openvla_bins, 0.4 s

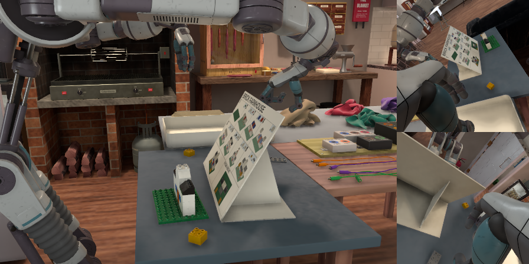R 288 -77 1233, -1 94 35, -99 -6 13, 35, tips 23 20 139, 23 96 141, 9 54 92. L -63 -284 1519, 2 96 26, -43 -23 87, 46, tips 21 -25 153, 33 -91 155, 9 -91 154. Base. Camera 1224, -2 -97 -26

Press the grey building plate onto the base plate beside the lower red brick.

129 200 148 130 138 127 75 128 128 128 128 128 128 128 128 128 128 128 128 128 128 128 99 128 128 128 128 128 128 128 128 128 128 128 128
